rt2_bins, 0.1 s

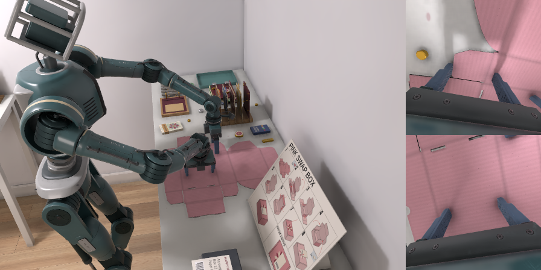R 478 23 17, 0 35 -94, 100 1 0, 95. L 568 190 15, 0 -6 -100, 1 -100 6, 81. Base. Camera 393 -1199 1027, 7 82 -56, 99 -13 -6

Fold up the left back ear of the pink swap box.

0 128 128 128 128 128 128 35 128 127 133 128 128 128 70 128 128 128
